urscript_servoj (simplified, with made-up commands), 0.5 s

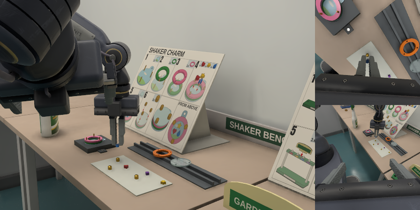R joints 3 -12 -7 143 51 52 54, 279 -92 266, 25 82 -51, 96 -25 8, 110. L joints 36 44 36 98 124 -56 89, 479 294 59, 0 0 -100, 87 -48 0, 7. Torso joints 456. Camera 200 -570 370, 40 89 -23, 91 -41 1
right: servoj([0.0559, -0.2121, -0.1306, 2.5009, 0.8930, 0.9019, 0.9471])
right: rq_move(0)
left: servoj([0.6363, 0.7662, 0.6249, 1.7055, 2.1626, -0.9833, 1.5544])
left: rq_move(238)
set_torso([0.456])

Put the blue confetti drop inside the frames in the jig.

right: servoj([0.0557, -0.2099, -0.1307, 2.5007, 0.8941, 0.9003, 0.9455])
left: servoj([0.8933, 0.7444, 0.7178, 1.6617, 2.1500, -1.0122, 0.9598])
left: rq_move(243)
